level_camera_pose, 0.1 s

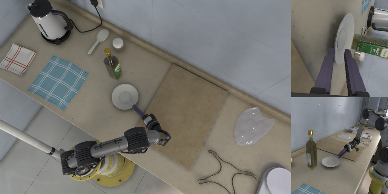R -61 1096 262, -58 42 70, -27 -91 32, 19. Camera 1138, -1 96 29, 100 1 0
R485774316442542570473409532019

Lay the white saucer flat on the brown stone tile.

R483776317
